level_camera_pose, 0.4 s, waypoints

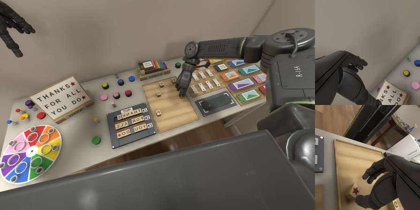R 137 530 370, -1 100 -1, -38 -1 -92, 31, tips 12 17 104, 20 62 105, 6 61 105, -8 34 55, -18 33 50. L -346 195 297, 0 100 0, 22 0 -98, 81, tips 13 10 103, 18 -89 104, 3 -90 105, -11 -90 102, -24 -88 86. Base. Head -13 61. Camera 588, 0 88 48, 100 0 0
R534632343499600499462499408031t500500500i500500500m500500500r500500500l500500500 L414549324500600500522500402081t500500500i500500500m500500500r500500500l500500500 B500500500 E500500

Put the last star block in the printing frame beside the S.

R535635343500600500466500406031i500499500r500500499
